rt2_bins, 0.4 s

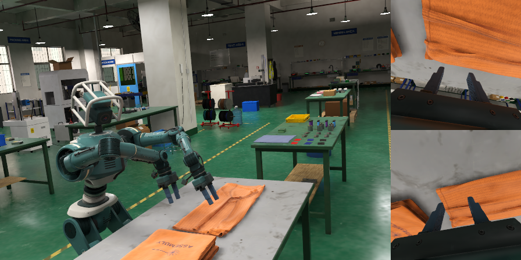R 454 -14 922, 29 -2 -96, 2 100 -1, 51. L 644 14 923, 45 0 -89, 1 100 0, 50. Base. Camera 1330 -1395 1512, -46 87 -16, 89 45 -9

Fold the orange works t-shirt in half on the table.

0 128 128 128 128 128 128 137 128 128 128 128 128 128 138 148 86 128
